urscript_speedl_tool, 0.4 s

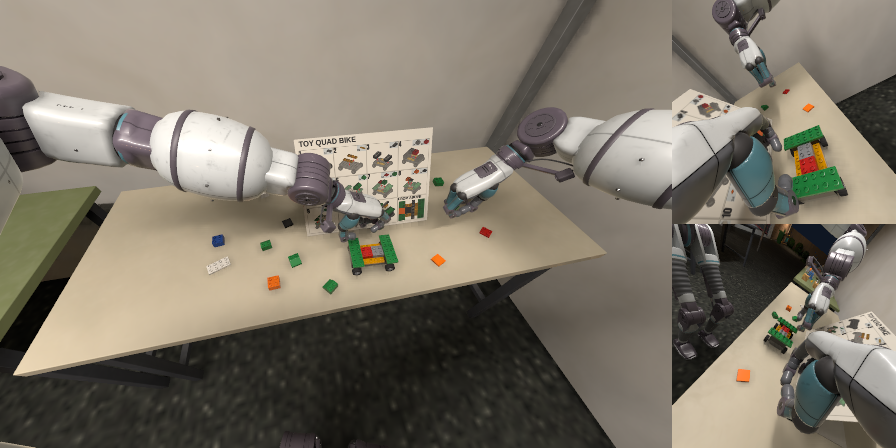R 347 478 428, 0 100 1, -99 0 -16, 0, tips 23 49 132, 29 67 135, 9 55 80. L 76 509 379, 6 100 1, -93 6 -35, 26, tips 24 -26 133, 25 -91 135, 8 -54 93. Base. Head 6 51. Camera 605, 0 77 63, 100 0 0

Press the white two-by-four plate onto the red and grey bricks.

speedl(in_tool([0.000, 0.000, 0.000, 0.00, 0.00, 0.00]), a=5) # right
rq_move(255) # right
set_thumb([0.003, 0.024, -0.012]) # right
set_index([0.003, -0.024, -0.015]) # right
set_middle([0.000, 0.000, -0.007]) # right
speedl(in_tool([-0.129, 0.188, -0.013, -0.03, -0.01, -0.78]), a=5) # left
rq_move(199) # left
set_thumb([0.002, -0.001, 0.000]) # left
set_index([-0.001, 0.004, -0.001]) # left
set_middle([0.000, 0.000, 0.000]) # left
set_base([0.000, 0.000, 0.000])
set_head([0.00, 0.00])
